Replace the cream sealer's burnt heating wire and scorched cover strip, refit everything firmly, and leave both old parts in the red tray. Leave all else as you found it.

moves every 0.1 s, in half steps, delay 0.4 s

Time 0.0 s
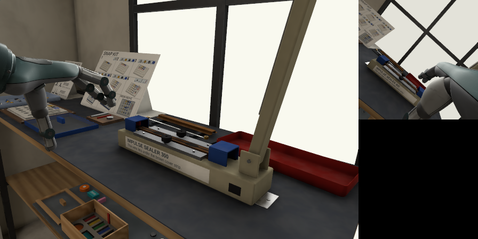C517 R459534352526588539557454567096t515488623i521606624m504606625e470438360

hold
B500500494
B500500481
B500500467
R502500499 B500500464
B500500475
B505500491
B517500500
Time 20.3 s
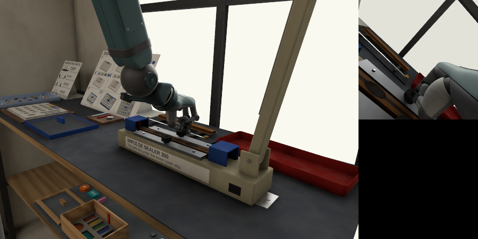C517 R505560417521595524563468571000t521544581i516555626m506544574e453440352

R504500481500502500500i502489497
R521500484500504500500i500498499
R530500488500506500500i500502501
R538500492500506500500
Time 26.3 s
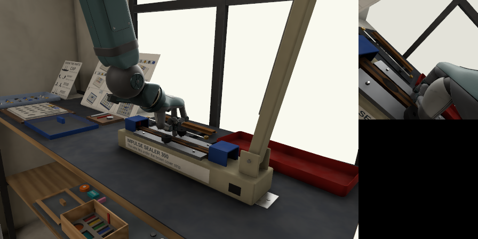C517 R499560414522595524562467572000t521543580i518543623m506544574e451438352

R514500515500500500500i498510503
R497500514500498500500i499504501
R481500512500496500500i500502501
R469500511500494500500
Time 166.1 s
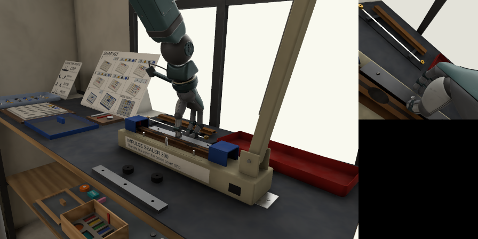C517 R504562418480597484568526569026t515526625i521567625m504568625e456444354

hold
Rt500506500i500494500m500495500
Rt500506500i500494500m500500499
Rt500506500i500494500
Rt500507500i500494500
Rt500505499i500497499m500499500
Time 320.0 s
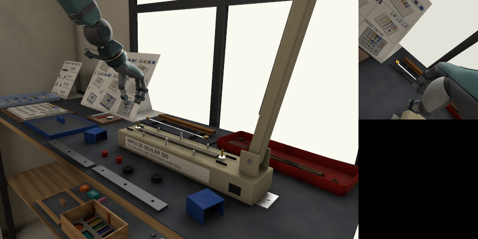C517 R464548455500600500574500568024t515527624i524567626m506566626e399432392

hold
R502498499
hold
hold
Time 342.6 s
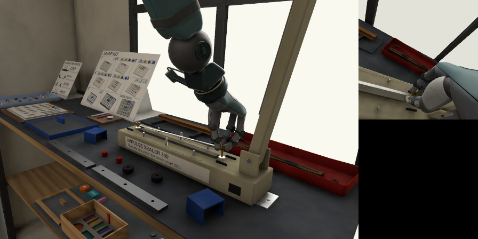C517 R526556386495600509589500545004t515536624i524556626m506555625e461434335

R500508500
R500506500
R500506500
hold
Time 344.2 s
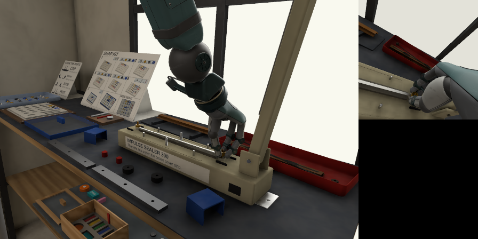C517 R526561386496600509589500545004t515536624i524556626m506555625e463436337

Rt500496500i500504500m500504500
Rt500492500i500511500m500512500
Rt500491500i500511500m500513500
Rt500496500i500507500m500508500
Ri500501500m500502500
hold
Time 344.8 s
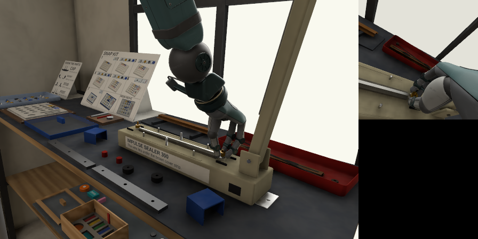C517 R526561386496600509589500545009t515533624i524558626m506557625e463436337

Rm500499500
hold
hold
R500490500
R500476500
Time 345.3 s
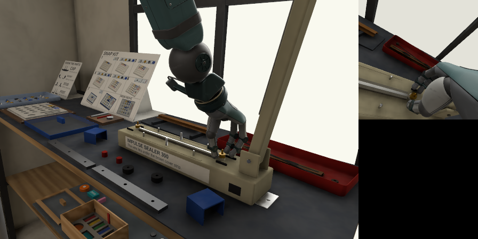C517 R526561386495600509589500545025t515527624i524566626m506567625e463436337

R500464500
R500458500
R500464500
R500472500
hold
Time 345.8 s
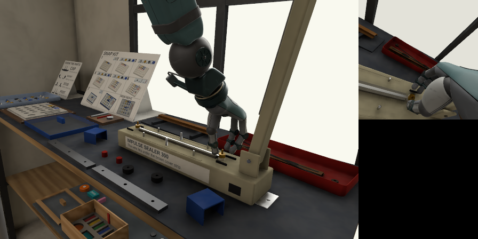C517 R526558386496600509589500545025t515527624i524566626m506567625e462435336

hold
R500500500
hold
hold
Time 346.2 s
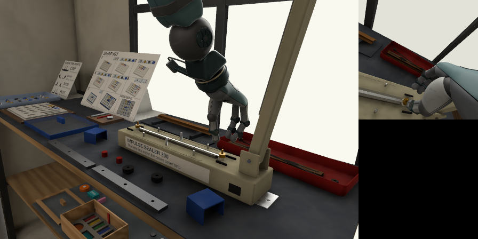C517 R526551386496600509589500545025t515527624i524566626m506567625e458431334

Rt500496501i499506501m500496498
Rt500485502i497519502m499484486
Rt500471501i495531500m499479469
Rt500467498i493532497m500482458
Rt500474497i494522496m501492465
Ri496510497m501498483
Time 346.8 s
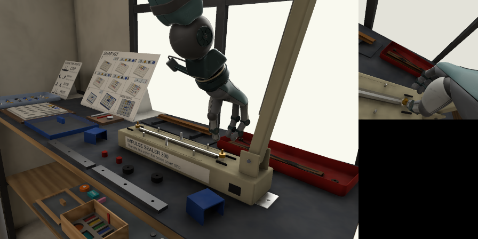C517 R526551386496600509589500545025t515526624i524567626m506566625e458431334

Rm501499494
Rm500500497
R498498501t501510501i500495501
R494490509500496500500t501516501i500488502
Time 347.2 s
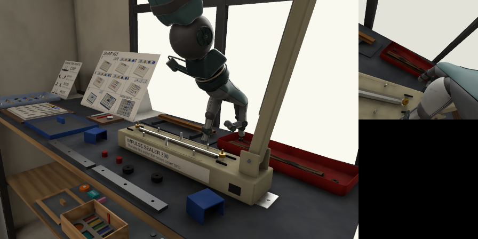C517 R526551386496600509589500545065t515493624i517603625m506543582e458431334

R485482521499492498500t501515499i500487501
R473486543495482496500t500512493i500493499
R463494564492474495500t500512486
R458500575492470495500t500511485i500494489
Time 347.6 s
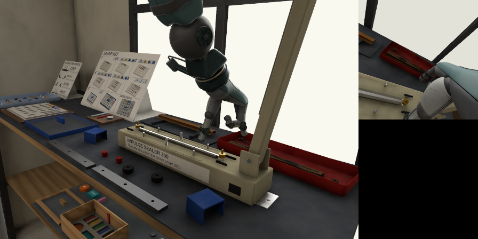C517 R526551386495600509589500545069t515490623i515604624m506543575e458431334

R456500571492472495500t501511488i500489482
R463500557495476496500t501510494i501489483
R474500541498484497500i501491491
R486500523499492498500t500502499i500501501
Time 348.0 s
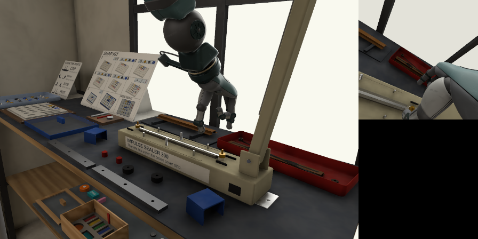C517 R521548394497600505583500556042t516509618i516590626m506543575e455430336

Rt500504499i500499500m500500498
Rt500501500i501494499m500500499
Ri500498498
Ri500495499m500500501
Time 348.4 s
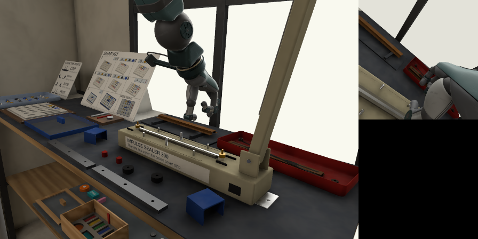C517 R514548406500600500572500569023t517522606i516577608m506543575e453431341

Rt500501500i500497499m501500500 B503500500
Rt500500501i500497500m500500501 B512500500
Rt500501499i500498499m500500499 B526500500
Rt500499500i500500501m499500500 B540500500
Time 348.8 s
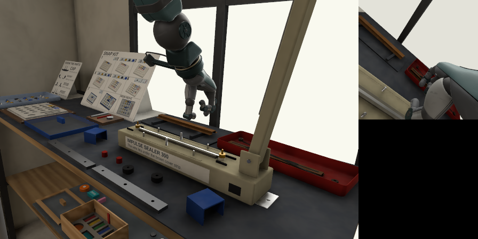C517 R514548407500600500572500570019t517524606i517573608m506543574e452431342

B551500500
Rm500500501 B558500500
B561500500
B561500500
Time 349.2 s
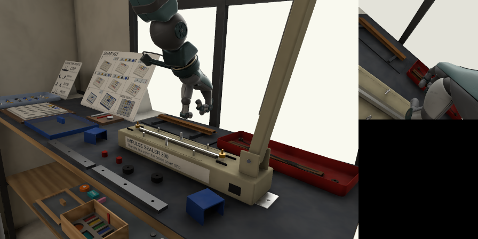C517 R510548410500600500572500570017t517524606i517570607m506543574e448431345

B556500500
B548500500
B536500500
B522500500
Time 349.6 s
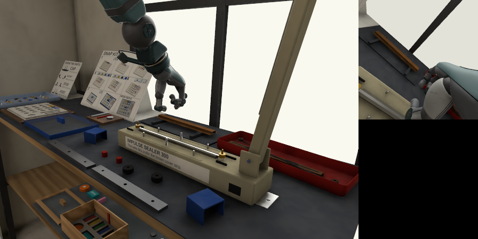C517 R492548426500600500572500570018t517524606i517570608m506543574e431431361

hold
hold
hold
hold
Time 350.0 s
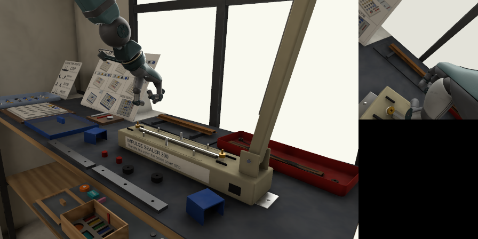C517 R478548438500600500572500570018t517524606i517570608m506543575e415431374

hold
hold
R513500513
R528500532
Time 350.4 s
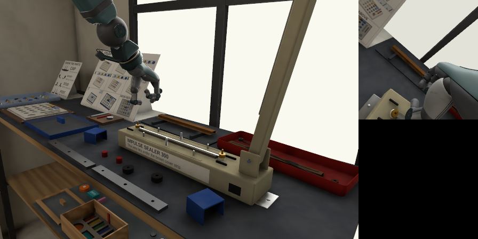C517 R475548440500600500572500570018t517524606i517570608m506543575e414431376

R544502553
R556504564500498500500
R563504571
R566502577
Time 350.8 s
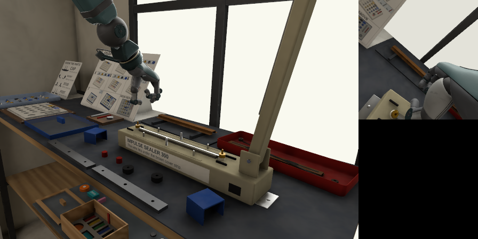C517 R475548441500600500572500570018t517524606i517570608m506543575e414432376

R567502578502498499500
R570502579
R570506579
R564516573
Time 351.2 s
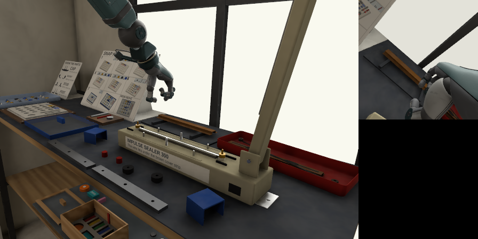C517 R487549454499600499571501570018t517524606i517570608m506543575e420442383

R545544552
R526566529
R510564512
R503548505
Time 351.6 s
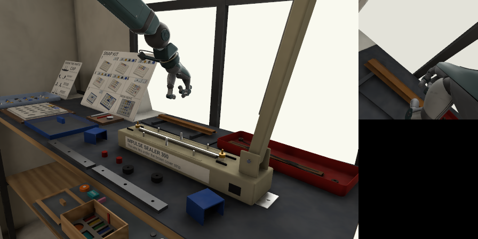C517 R502549471499600499570501571018t517524606i517570608m506543575e428460391

R501524502
hold
R500500500
hold
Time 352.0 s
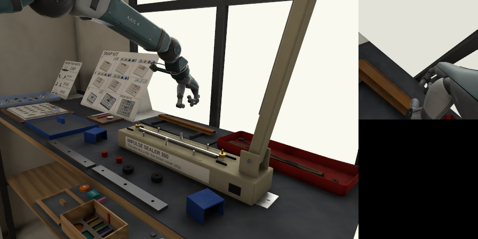C517 R508561478499600499570501571018t517524606i517570608m506543575e432480395

R500502500
R502514499
R501528497
R502540496
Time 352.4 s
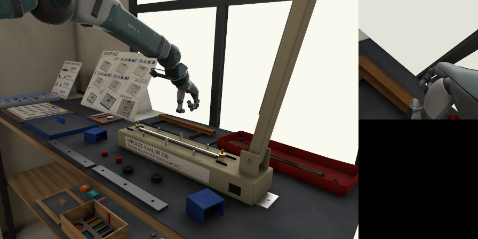C517 R508564478500600500570500571018t517524606i517570608m506543575e432483396

R502544496
R501536497
R502524499
R500516500
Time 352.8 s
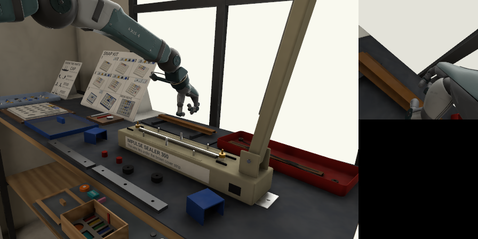C517 R509568478500600500570500571018t517524606i517570608m506543575e432485396

R500514500
R500508500
R500504500
hold
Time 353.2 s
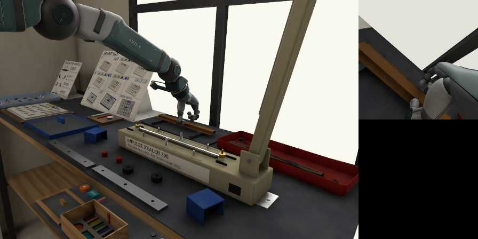C517 R509575478500600500571500571018t517524606i517570608m506543575e433491396

Ri500500499
Rt501505500i501495500
hold
Ri500495500
Ri500495500
Rt500501500i500495500
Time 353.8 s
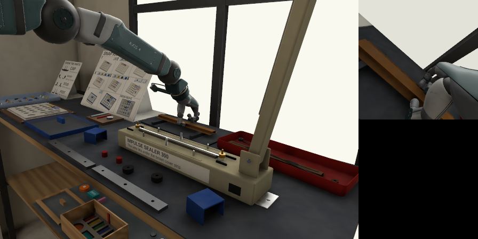C517 R509576478500600500571500571018t517524606i517570608m506543575e433492396

Rt500502500i501495500
Rt500503500i500497500
Rt500500499i500499499m500500499
Rt500502498i501497498m500500497
